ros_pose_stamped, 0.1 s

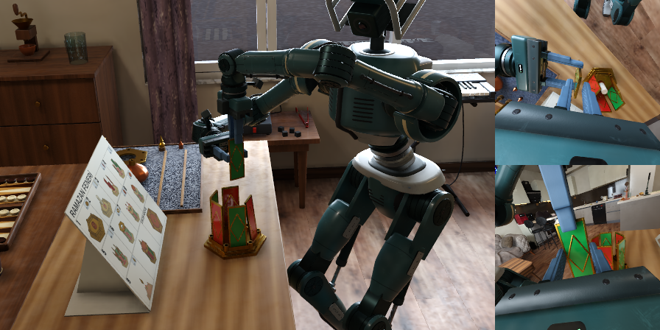R 411 -135 183, 7 100 0, 100 -7 0, 45. L 411 -129 239, 0 -1 -100, 7 100 -1, 19. Base. Camera 1233 1194 880, -49 -76 -42, -83 56 -3
right_pose: {position: {x: 0.4106, y: -0.1347, z: 0.1833}, orientation: {x: -0.519, y: -0.480, z: -0.518, w: 0.482}}
right_gripper: {position: 0.0447}
left_pose: {position: {x: 0.4105, y: -0.1286, z: 0.2390}, orientation: {x: 0.036, y: 0.999, z: -0.003, w: 0.001}}
left_gripper: {position: 0.0191}
base: {forward: 0.0000, left: 0.0000, turn_left: 0.000}

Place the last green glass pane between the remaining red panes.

right_pose: {position: {x: 0.4105, y: -0.1348, z: 0.1834}, orientation: {x: -0.519, y: -0.480, z: -0.518, w: 0.482}}
right_gripper: {position: 0.0347}
left_pose: {position: {x: 0.4107, y: -0.1292, z: 0.2270}, orientation: {x: 0.036, y: 0.999, z: -0.003, w: 0.000}}
left_gripper: {position: 0.0131}
